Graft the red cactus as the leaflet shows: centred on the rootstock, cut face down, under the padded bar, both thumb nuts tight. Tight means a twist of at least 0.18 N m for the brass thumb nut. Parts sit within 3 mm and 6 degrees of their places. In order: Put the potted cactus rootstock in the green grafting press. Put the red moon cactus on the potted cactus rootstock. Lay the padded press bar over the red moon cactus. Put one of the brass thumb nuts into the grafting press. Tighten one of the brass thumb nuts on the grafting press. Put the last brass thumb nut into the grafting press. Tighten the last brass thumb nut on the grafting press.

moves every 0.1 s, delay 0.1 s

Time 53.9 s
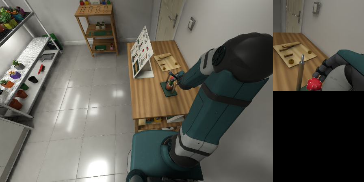C556 R568653383471587541572491569027t515523624i521565625m504565625e553536295 E503556

Rt500495500i500505500m500506500
Rt500494500i500509500m500509500
Rt500498500i500507500m500507500
Rt500501500
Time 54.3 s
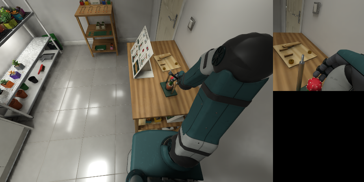C556 R568653383471587541572491569037t515518625i522570625m504571626e553536295 E503556

Rm500501500
hold
hold
R500493500
R500485500
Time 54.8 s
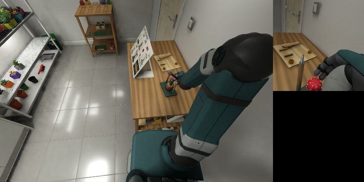C556 R568653383471587541572491569040t515519625i522574625m504575625e553536295 E503556

R500480499499499499500
R500480497497497497500
R500478494493493493500
R500476490489489491500
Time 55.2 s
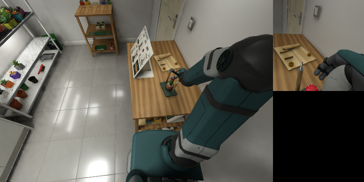C556 R568645382473589538569491571040t515519625i522574625m504575625e551533289 E503556

R500475487487486489500
R500477485486485488500
R500479484487483488500
R500482483489483488500
